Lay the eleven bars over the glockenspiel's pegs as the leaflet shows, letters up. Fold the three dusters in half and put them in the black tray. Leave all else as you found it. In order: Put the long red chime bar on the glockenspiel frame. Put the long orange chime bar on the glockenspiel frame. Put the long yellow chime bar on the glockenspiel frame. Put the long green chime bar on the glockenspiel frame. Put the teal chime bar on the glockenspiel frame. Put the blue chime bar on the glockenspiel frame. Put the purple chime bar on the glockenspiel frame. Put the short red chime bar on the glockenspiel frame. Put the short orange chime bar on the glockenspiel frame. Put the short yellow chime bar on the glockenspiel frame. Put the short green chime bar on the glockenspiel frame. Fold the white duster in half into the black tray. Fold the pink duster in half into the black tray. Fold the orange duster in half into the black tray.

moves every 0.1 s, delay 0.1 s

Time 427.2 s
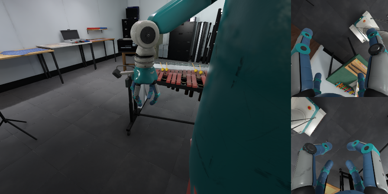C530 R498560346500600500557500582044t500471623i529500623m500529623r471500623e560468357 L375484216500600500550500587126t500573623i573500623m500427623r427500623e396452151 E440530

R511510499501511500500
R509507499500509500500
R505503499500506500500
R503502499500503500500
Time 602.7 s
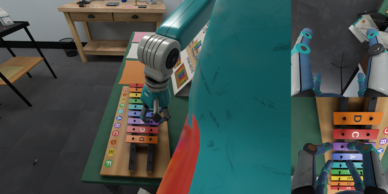C545 R507583312500600500433500574044t500471624i529500623m500529623r471500623e555496355 L376478220501600500549500587126t500573623i573500623m500427623r427500623e395452156 E440545

R542500517
R542500515
R542499514
R543499512
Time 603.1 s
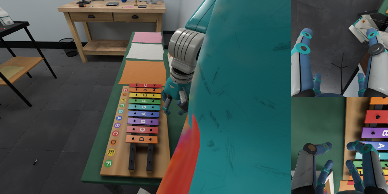C545 R527584320500600500433500574044t500471624i529500624m500529623r471500623e572481355 L376478220501600500549500587126t500573623i573500623m500427623r427500623e395452156 E440545

R544500510
R544501508
R545502507
R545502505
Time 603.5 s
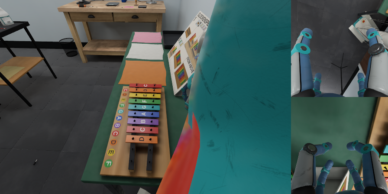C545 R544584324500600500433500574044t500471624i529500624m500529623r471500623e578473353 L376478220501600500549500587126t500573623i573500623m500427623r427500623e395452156 E440545

R545502505
R544503506
R544503507
R543503509
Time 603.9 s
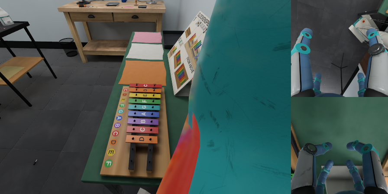C545 R563586327500600500433500575044t500471624i529500624m500529623r471500623e584466350 L376478220501600500549500587126t500573623i573500623m500427623r427500623e395452156 E440545

R542503513
R541504516
R540504518
R535504522
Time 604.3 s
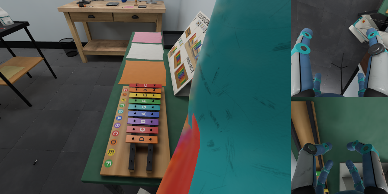C545 R584588333500600500433500575044t500471624i529500624m500529623r471500623e589463347 L376478220501600500549500587126t500573623i573500623m500427623r427500623e395452156 E440545

R528503529
R521500536
R513496541
R509493543
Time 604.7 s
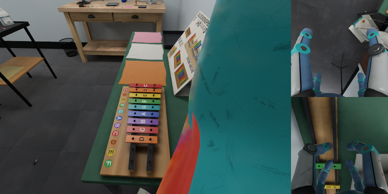C545 R595589347500600500434500575044t500471624i529500624m500529623r471500623e591462346 L376478220501600500549500587126t500573623i573500623m500427623r427500623e395452156 E440545

R507491543
R506488543e501499499
R504485542
R506485541501499500500
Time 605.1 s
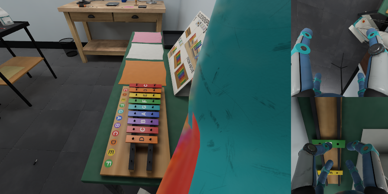C545 R597586364500600500434500575044t500471624i529500624m500529623r471500623e591462346 L376478220501600500549500587126t500573623i573500623m500427623r427500623e395452156 E440545

R505487543
R506490539500499500500
R506492534500498500500
R505495526
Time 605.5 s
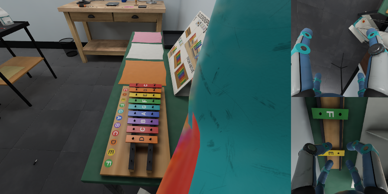C545 R600581382500600500433500574044t500471624i529500624m500529623r471500623e591464346 L376478220501600500549500587126t500573623i573500623m500427623r427500623e395452156 E440545

R503496519
R502497512
hold
hold
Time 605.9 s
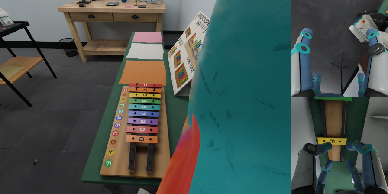C545 R601579391500600500432500573044t500471624i529500624m500529623r471500623e590469346 L376478220501600500549500587126t500573623i573500623m500427623r427500623e395452156 E440545

hold
hold
R501500500
R501504500e499506501 L500504500e500505500
R500512500e497513502 L501512500e500513500
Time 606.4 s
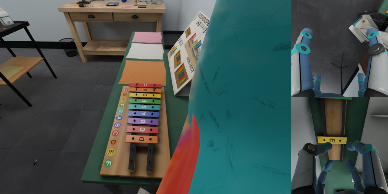C545 R602579391500600500432500573044t500471624i529500624m500529623r471500623e591469346 L376478220501600500549500587126t500573623i573500623m500427623r427500623e395452156 E440545

R500520500e496520503 L501520499e500521500
R500523500e496523503 L500523499e500524499
R501523500e497524502 L500523500e500524500
R501520500e497521502 L501520500e500522500
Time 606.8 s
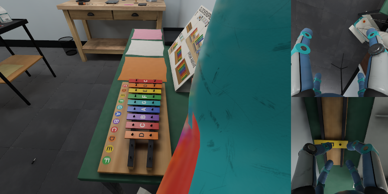C545 R601580391500600500432500573044t500471624i529500624m500529623r471500623e589469347 L376478219501600500549500587126t500573623i573500623m500427623r427500623e395452155 E440545

R501515499e497515502 L501514500e500518501
Re497507503
L500500499
hold
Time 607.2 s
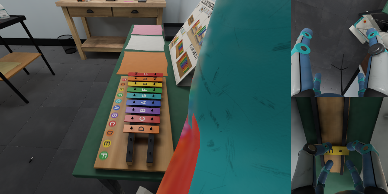C545 R601579391500600500432500573044t500471624i529500624m500529623r471500623e588468348 L376477220501600500549500587126t500573623i573500623m500427623r427500623e395451156 E440545

hold
L501499500
hold
R501502500
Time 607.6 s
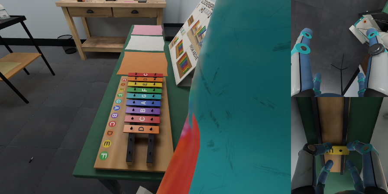C545 R601579391500600500432500573044t500471624i529500624m500529623r471500623e588468348 L376478219501600500549500587126t500573623i573500623m500427623r427500623e395452156 E440545

R501504501500501500500
R501505501500502500500
R501504501500502500500
R501504501500502500500
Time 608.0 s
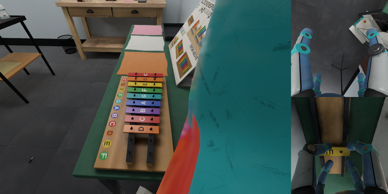C545 R602581391500600500433500574044t500471624i529500624m500529623r471500623e588470348 L376478220501600500549500587126t500573623i573500623m500427623r427500623e395452156 E440545

R500505500
R500505500
R501504500
R501504500
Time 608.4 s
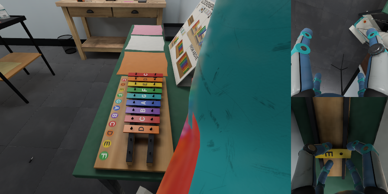C545 R602584391500600500434500575044t500471624i529500624m500529623r471500623e588473348 L376478220501600500549500587126t500573623i573500623m500427623r427500623e395452156 E440545

R500504500
R500502500
hold
R501500499t500504500i499500500m500497500r503500500
